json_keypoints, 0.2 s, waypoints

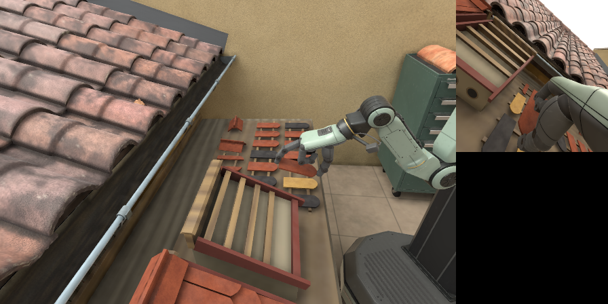R 550 -94 955, 22 -12 -97, 91 -34 24, 72, tips 18 7 148, 27 50 77, 5 146 147, -13 45 71. Base. Camera 862 491 1468, -10 -83 -55, -98 18 -10
{"arm": {"points": [524.0, -79.7, 1071.3, 508.1, -78.2, 943.8, 591.6, -109.4, 966.1], "thumb": [18.1, 7.1, 148.5], "index": [27.4, 50.0, 76.5], "middle": [4.6, 146.2, 146.5], "ring": [-13.2, 45.2, 70.6]}, "base": [0.0, 0.0, 0.000]}

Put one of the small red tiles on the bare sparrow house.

{"arm": {"points": [539.4, -31.2, 1079.7, 534.2, -34.0, 953.9, 603.5, -59.6, 975.1], "thumb": [17.7, 14.9, 148.6], "index": [27.5, 50.1, 76.8], "middle": [4.9, 140.0, 148.8], "ring": [-13.1, 44.7, 71.0]}}
